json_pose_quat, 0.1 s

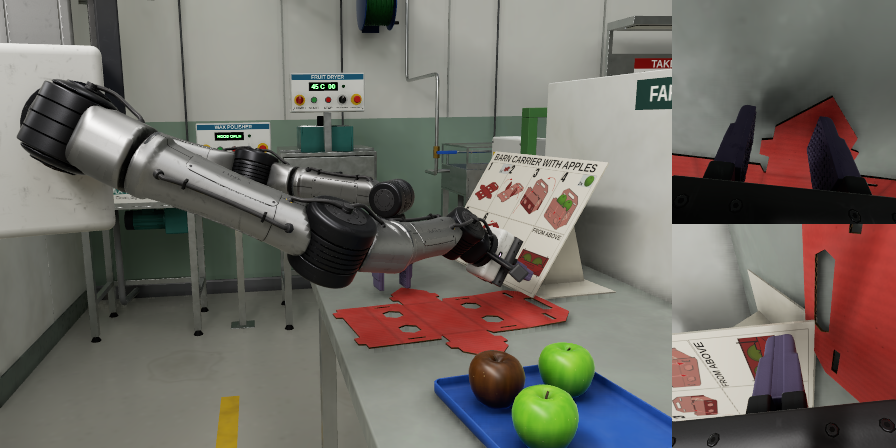R 798 -241 914, 86 -1 -52, -52 0 -86, 0. L 609 -75 877, 0 0 -100, 99 -13 0, 46. Base. Camera 50 -1086 1209, 39 90 -18, 92 -40 -2
{"right": {"position": [0.798, -0.241, 0.914], "rotation": [0.344, -0.614, 0.618, -0.351], "gripper": 0.000}, "left": {"position": [0.609, -0.075, 0.877], "rotation": [0.001, 0.752, 0.659, 0.000], "gripper": 0.046}, "base": [0.000, 0.000, 0.000]}

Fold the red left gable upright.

{"right": {"position": [0.793, -0.250, 0.916], "rotation": [0.345, -0.614, 0.618, -0.350]}, "left": {"position": [0.620, -0.078, 0.877], "rotation": [0.001, 0.753, 0.658, 0.000], "gripper": 0.086}}
